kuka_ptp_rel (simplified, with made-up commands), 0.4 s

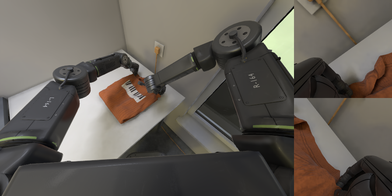R joints 103 13 -134 103 -117 70 -43, 509 -88 805, -3 2 -100, 80 -60 -3, 0, tips 14 36 103, 18 48 105, 4 48 105, -11 42 102, -23 44 92. L joints 81 11 -105 41 106 -36 -15, 696 52 807, 0 0 -100, -77 64 0, 0, tips 11 -30 105, 18 -39 104, 2 -40 106, -10 -38 102, -23 -40 92. Torso joints 668. Base. Head -3 56. Camera 126 -4 1326, 55 -3 -83, -5 -100 0

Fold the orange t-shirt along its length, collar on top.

R: PTP_REL {A1 -0.27, A2 0.13, A3 -0.14, A4 -0.48, A5 0.10, A6 -0.65, A7 -1.01}
L: PTP_REL {A1 -0.41, A2 -1.80, A3 -0.08, A4 -2.94, A5 0.17, A6 -1.75, A7 -0.36}
